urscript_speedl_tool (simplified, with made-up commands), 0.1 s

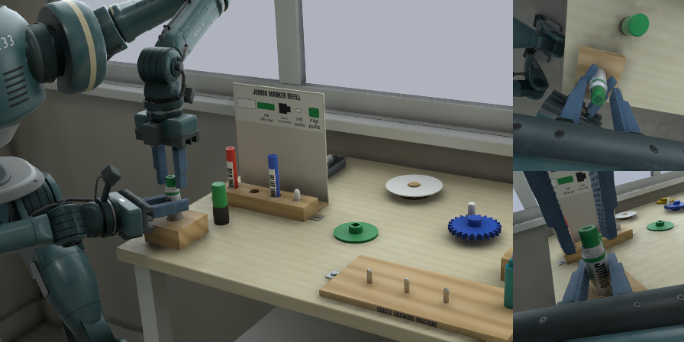R -187 605 1424, 85 9 52, 53 -1 -85, 25. L -192 558 1422, -1 100 0, 80 0 -60, 34. Base. Camera 1433, -3 36 93, 100 7 0

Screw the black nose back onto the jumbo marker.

right: speedl(in_tool([0.000, 0.000, 0.000, 0.00, 0.00, 0.00]), a=5)
right: rq_move(255)
left: speedl(in_tool([0.009, 0.002, -0.051, 0.00, 0.00, 0.00]), a=5)
left: rq_move(176)
set_base([0.000, 0.000, 0.00])
